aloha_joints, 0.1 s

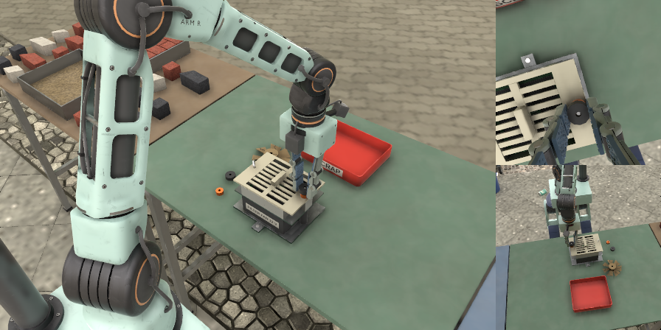R joints -26 22 -35 112 16 51 164, 465 -22 129, 0 0 -100, -2 -100 0, 25. Torso joints 327. Base. Camera -88 -404 812, 52 52 -68, 67 -74 -6
[-0.460, 0.390, -0.614, 1.952, 0.287, 0.889, 2.857, 0.18, 0.327, 0.000, 0.000, 0.000]

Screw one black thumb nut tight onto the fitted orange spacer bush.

[-0.459, 0.390, -0.613, 1.948, 0.286, 0.892, 2.854, 0.29, 0.327, 0.000, 0.000, 0.000]
